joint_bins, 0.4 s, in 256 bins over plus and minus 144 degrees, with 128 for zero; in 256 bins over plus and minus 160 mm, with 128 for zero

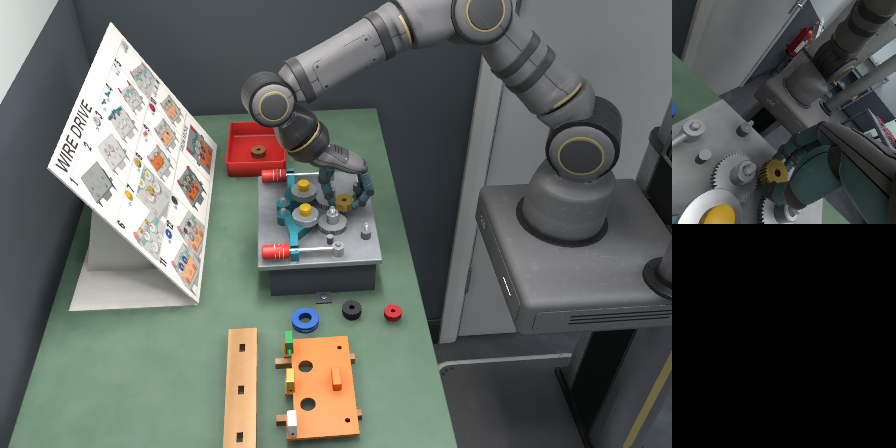R joints 25 41 42 79 -14 105 -159, 427 15 920, 0 0 -100, -100 5 0, 21, tips 12 21 105, 20 55 106, 4 54 105. Torso joints 484. Base. Camera 507 832 1583, -6 -75 -66, -100 8 0

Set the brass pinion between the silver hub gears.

128 129 128 129 128 127 128 20 127 128 127 128 128 128 128 128 128 128 128 128 128
